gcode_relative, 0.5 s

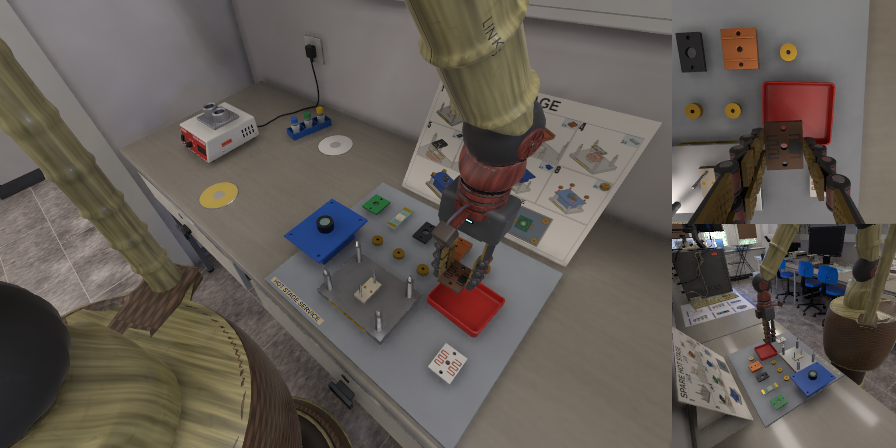R 407 358 124, -1 0 -100, 87 -50 -1, 41. Base. Camera 335 0 615, -25 64 -73, 96 25 -10

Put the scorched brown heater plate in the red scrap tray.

G91 G1 X24.4 Y2.2 Z-50.9 A0.0 B0.0 C0.0 S36.6
